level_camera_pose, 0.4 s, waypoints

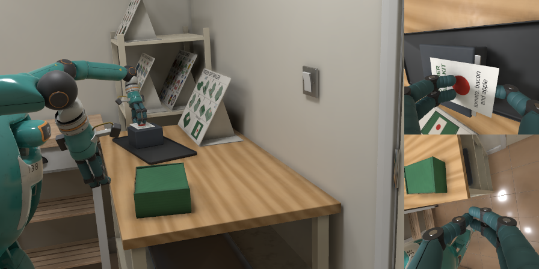R -237 335 982, 15 89 43, 11 42 -90, 0, tips 0 -6 145, 12 3 146, -12 4 146. L -293 464 2016, 17 91 -37, -39 41 82, 44, tips 0 31 130, 12 -30 131, -12 -30 131. Base. Camera 539, -2 25 97, 100 6 0
R441584495515589543511542410000t500500500i500500500m500500500 L427616754517591463461541582044t500500500i500500500m500500500 B500500500

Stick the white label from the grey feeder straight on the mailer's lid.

R441584496t500502499i500499499m500499499 L427615753517591463460541582029t500493500i500508500m500508500
